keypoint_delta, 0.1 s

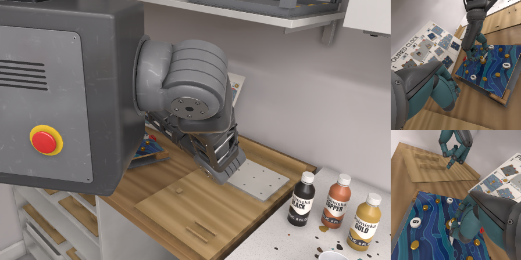R -218 559 1047, -15 99 -3, -15 0 99, 4, tips 18 31 108, 18 56 109, 6 45 62, -10 44 55. L -335 490 1169, 0 100 1, -100 0 -3, 0, tips 21 -44 80, 18 -48 125, 7 -44 74, -10 -40 66. Base. Camera 1522, 3 45 89, 100 -6 0

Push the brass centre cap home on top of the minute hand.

R502489500503499480497500520t499485501i498519498m500499506r500497505 L500500500t500500500i500500500m500500500r500500501 B500500500
